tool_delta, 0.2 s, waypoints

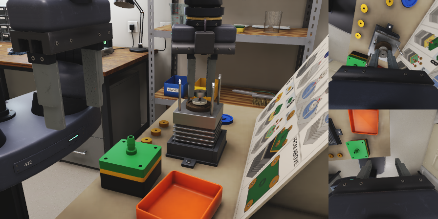R -105 125 323, 0 100 0, -36 0 -93, 65. L 70 170 534, 0 100 0, 100 0 -4, 22. Camera 301, 0 37 93, 100 0 0

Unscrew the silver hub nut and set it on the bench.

R500500500 L500500500500500499478
